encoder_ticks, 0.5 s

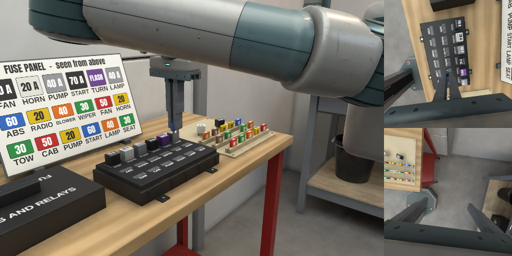R joints -4 119 24 116 -56 93 -146, 412 -440 1155, 0 0 -100, 0 -100 0, 128. L joints 106 48 -98 124 -79 87 -14, 493 219 979, 0 0 -100, 100 2 0, 7. Torso joints 648. Base. Camera -34 766 1212, 62 -72 -31, -76 -65 1
1999,3402,2326,3369,1415,3102,392,128,3258,2596,934,3454,1154,3042,1887,7,648,0,0,2048

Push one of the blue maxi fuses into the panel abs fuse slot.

1997,3403,2326,3369,1414,3102,392,128,3249,2773,911,3424,1114,3073,1685,0,649,0,0,2048
